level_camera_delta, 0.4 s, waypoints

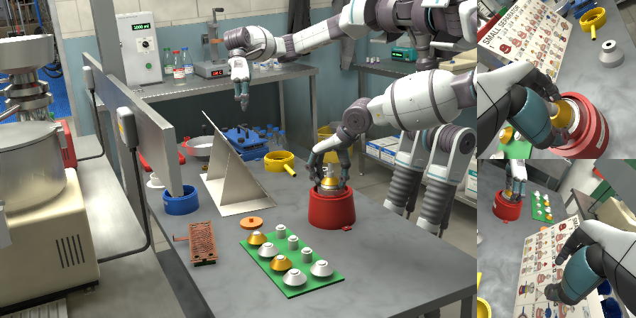R -15 414 1770, 0 100 0, -11 0 -99, 26, tips 22 26 153, 22 90 155, 9 54 92. L 228 583 1375, 0 100 0, 75 1 -66, 55, tips 22 -20 153, 34 -95 155, 9 -95 154. Base. Camera 716, -3 34 94, 100 9 0

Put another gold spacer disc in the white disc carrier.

R500500500500500500501t500500500i500500500m500500500 L500493500500500500503t500502500i500499500m500499500 B500500500
